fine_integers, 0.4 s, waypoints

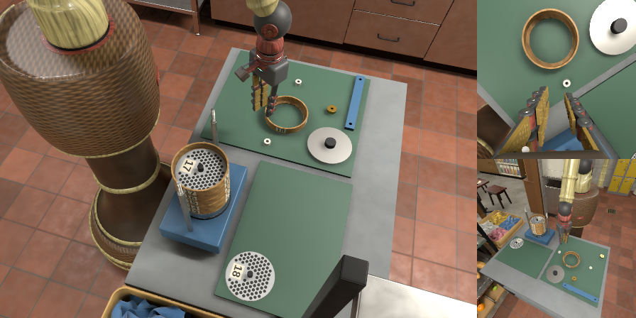R 492 -177 149, 0 -1 -100, 52 -85 1, 26. Base. Camera 329 -854 959, 7 54 -84, 99 -14 0
49219,-17664,14880,30172,8436,-115,2639,0,0,0

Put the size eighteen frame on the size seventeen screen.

54010,-6154,8713,30223,8447,46,2639,13,9,0
